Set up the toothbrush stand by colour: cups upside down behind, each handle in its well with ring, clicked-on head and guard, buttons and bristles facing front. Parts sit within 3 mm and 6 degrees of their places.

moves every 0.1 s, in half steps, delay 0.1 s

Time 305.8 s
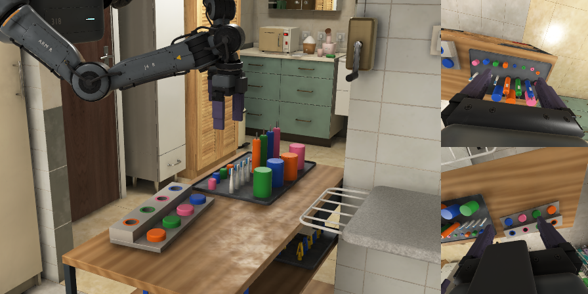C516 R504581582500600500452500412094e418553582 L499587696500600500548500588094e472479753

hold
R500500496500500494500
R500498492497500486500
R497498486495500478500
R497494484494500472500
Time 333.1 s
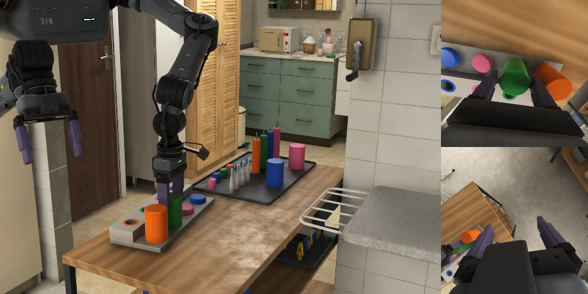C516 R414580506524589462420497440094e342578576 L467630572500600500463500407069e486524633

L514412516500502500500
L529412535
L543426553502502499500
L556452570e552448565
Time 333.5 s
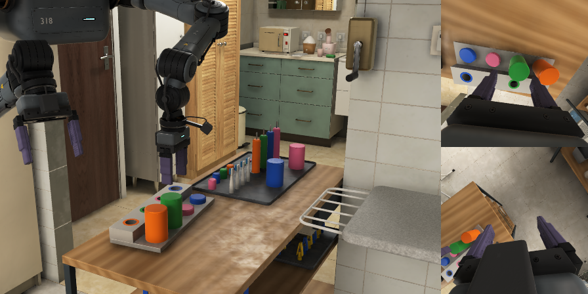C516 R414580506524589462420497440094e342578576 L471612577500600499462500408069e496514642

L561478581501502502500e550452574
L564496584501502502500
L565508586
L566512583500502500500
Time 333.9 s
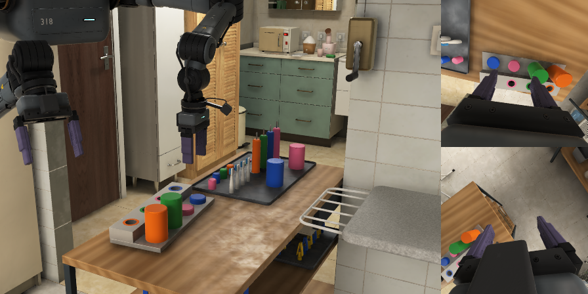C516 R414580506524589463420497440094e342579576 L483607592500600500461500408069e504508655

L567516585
L567516585500502500500
L566514583500504500500
L567512585
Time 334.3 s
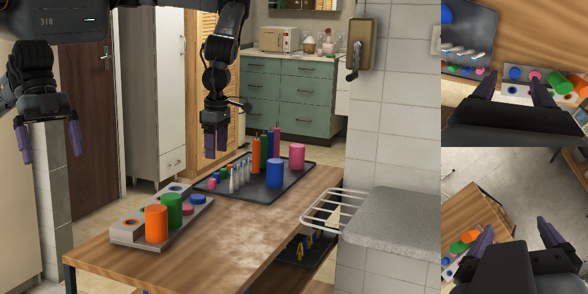C516 R414580506524589463420497440094e342579576 L500610613500600500459500409069e510507680

L567512585
L567514585502502499500
L566514583
L566512583500502500500
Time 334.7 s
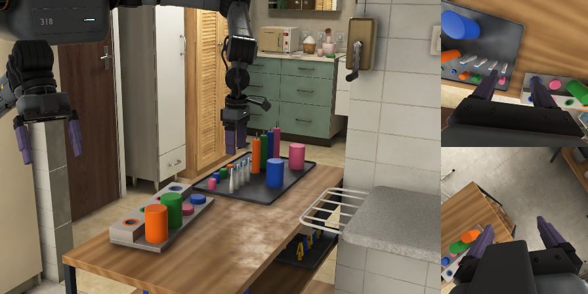C516 R414580506524589463420497440094e342579576 L514613631500600500457500410069e510507696

L566512583
L566514583500502500500
L567514585
L567512585499502498500e488492544
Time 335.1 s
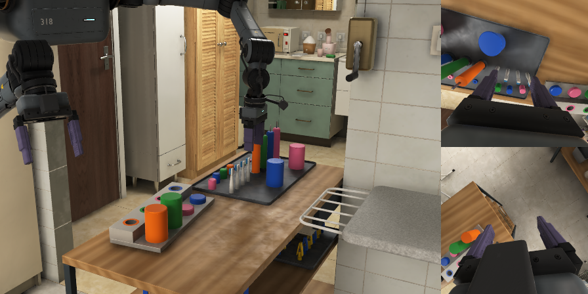C516 R414580506524589463420497440094e342579576 L529616650499600500456500410069e508506709

L566512583e492494532
L566514583500502500500e493498523
L564514584500502500500
L566512583500502500500
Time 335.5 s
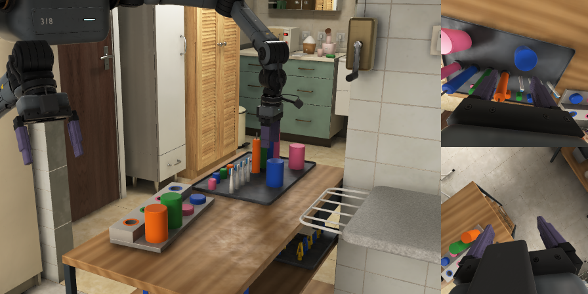C516 R414580506524589463420497440094e342578576 L544619669500600500455500411069e506505715

L566514583500502500500
L566514583499502498500
L564516584
L559516573502502499500
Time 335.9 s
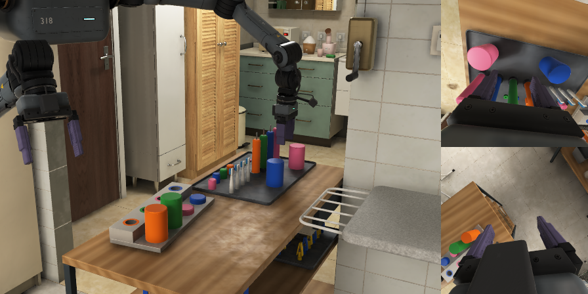C516 R414580506524589462420497440094e342578576 L558622687500600500453500412069e505508714

L547516556
L531516536499502498500
L517516524
L508512512
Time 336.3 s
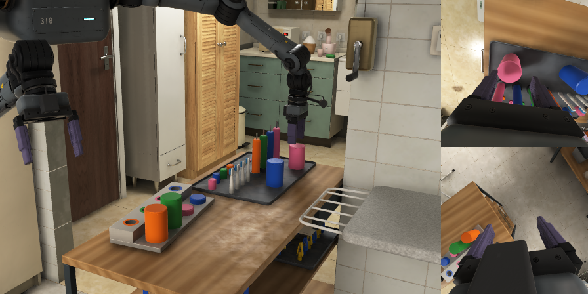C516 R414580506524589462420497440094e342578576 L567625698500600500452500412069e506512710

L503504503
hold
hold
L500516500
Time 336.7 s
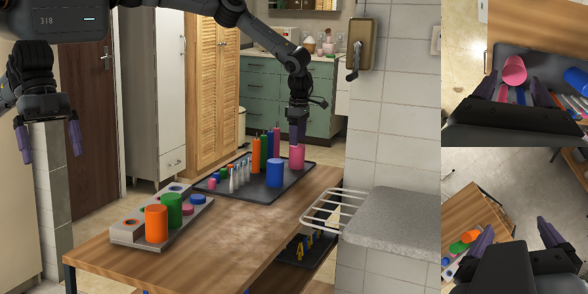C516 R414580506524589462420497440094e342578576 L568627699500600500452500412069e506513709

L502532499
L500536500
L500528500
L500520500
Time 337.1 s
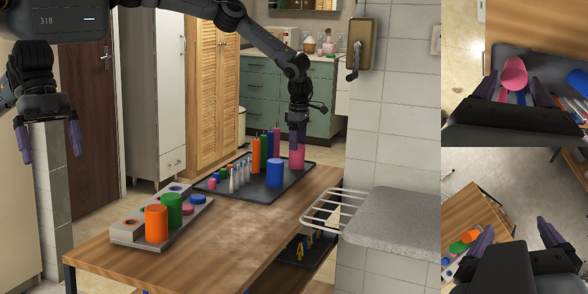C516 R414580506524589462420497440094e342578576 L568633699500600500452500412069e506519705

L500514500
hold
hold
hold
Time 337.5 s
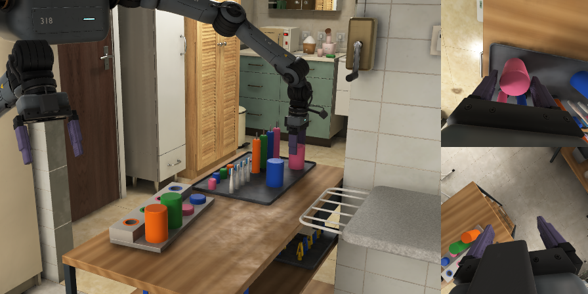C516 R414580506524589462420497440094e342578576 L568635699500600500452500412069e506521704

L500500500501500502484
hold
hold
L500500500
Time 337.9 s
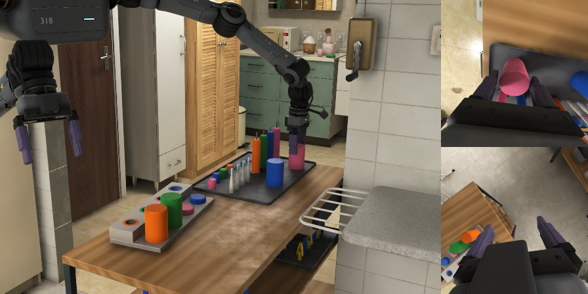C516 R414580506524589462420497440094e342578576 L568635699500600500452500412056e506521703

hold
hold
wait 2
L499472498
L497442497
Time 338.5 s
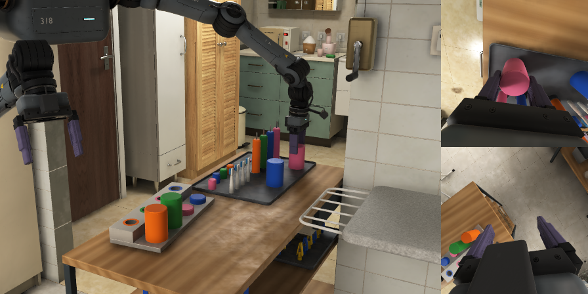C516 R414580506524589462420497440094e342578576 L567633699499600500452500412056e506519704

L496416493499498498500
L483406482500496500500
L472406467e491436554
L460416452e486450547
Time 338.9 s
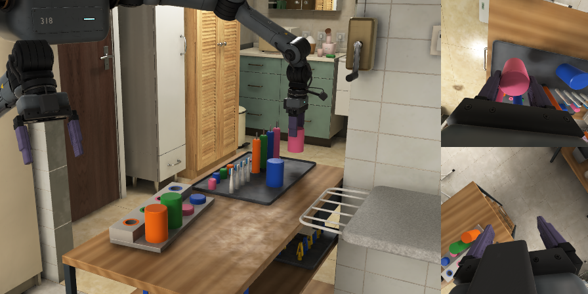C516 R414580506524589463420497440094e342578576 L565616696500600500454500411056e506508714

L448434440501498502500e483466537
L439450432e491478524
L434464425500498500500
L433474421500498500500
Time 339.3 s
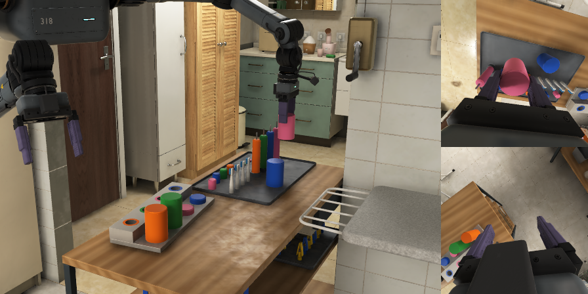C516 R414580506524589463420497440094e342578576 L553603683500600500454501411056e503500723

L430486420499496503500
L430492418
L428498419
L430504418500498500500e518498460
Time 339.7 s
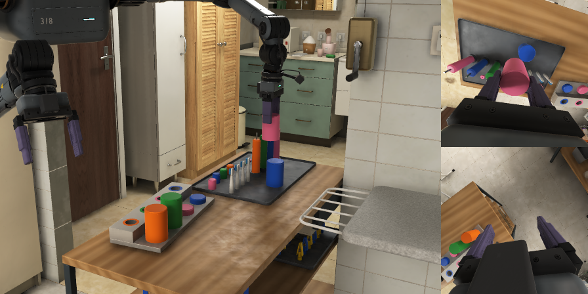C516 R414580506524589462420497440094e342578576 L536600663500600500456500410056e504499721

L430508418e518498454
L432510418500498500500e518504447
L430514420e518506441
L430516420501498502500
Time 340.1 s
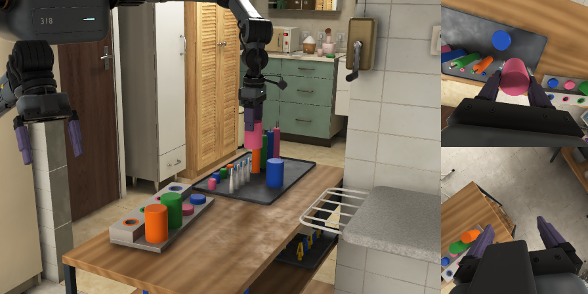C516 R414580506524589462420497440094e342578576 L523602647501600500458501409056e507499712

L431516422
L430518420498498501500
L430518420
L430520420500498500500
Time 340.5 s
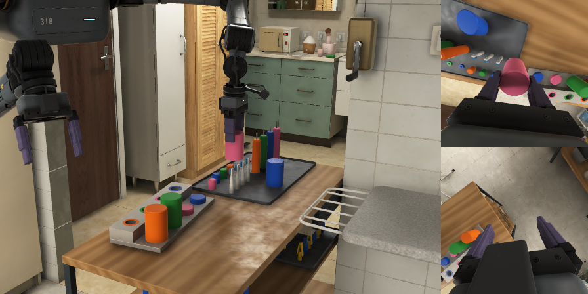C516 R414580506524589462420497440094e342578576 L506606627500600500459500409056e511503692

L432522420500496500500
L432522420e492518410
L431524422e486520410
L432526424500498500500e479524408
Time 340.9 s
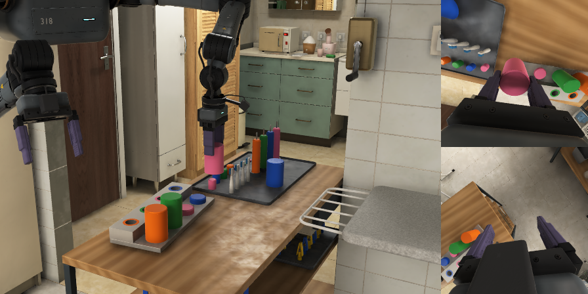C516 R414580506524589462420497440094e342578576 L491611610500600500461500408056e509508672

L434532423
L439534426500498500500
L448534442
L463532460498498501500
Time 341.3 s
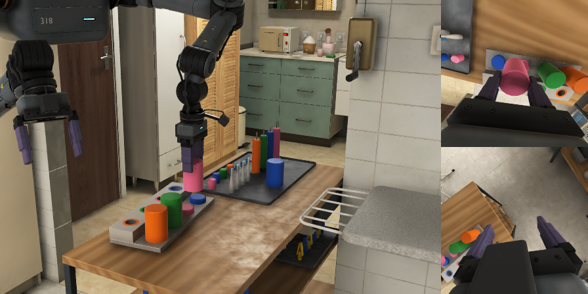C516 R414580506524589462420497440094e342578576 L477618594500600501462501407056e502515654

L482526479
L492520490
L499510496
hold
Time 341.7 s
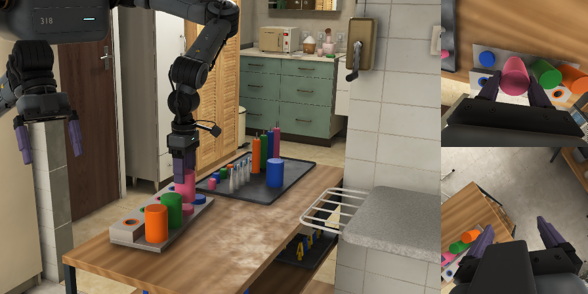C516 R414580506524589462420497440094e342578576 L474623591500600500463500407056e500518651

hold
L500500500
L500502500
L500510500
L500518500
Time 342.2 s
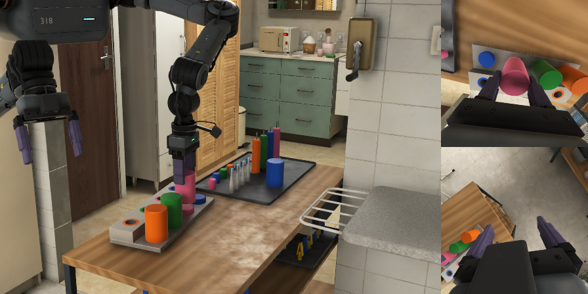C516 R414580506524589462420497440094e342578576 L475624591500600500463500407056e500519650

L498522501
L500522500
L500522500
L500522500
